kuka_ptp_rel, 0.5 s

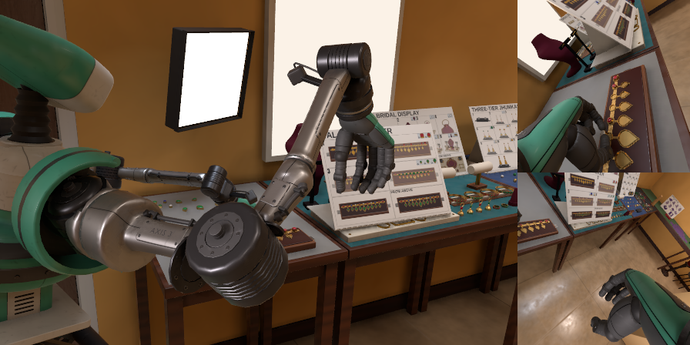R joints 126 85 -78 100 -88 102 -166, 419 -442 338, -19 0 -98, 98 0 -19, 36, tips 15 21 124, 21 72 125, 4 72 125, -12 73 122, -27 75 109. L joints 75 17 -78 90 27 -87 79, 579 -17 38, 7 1 -100, -98 -17 -7, 1, tips 18 -34 107, 18 -56 108, 6 -44 68, -10 -41 60, -21 -40 54. Torso joints 220. Base. Camera -219 -862 600, 67 67 -31, 71 -70 2

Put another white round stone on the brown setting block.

R: GRIP(36.3)
L: PTP_REL {A1 -0.94, A2 0.03, A3 -0.51, A4 -0.50, A5 -0.90, A6 0.99, A7 0.38}
L: GRIP(0.0)
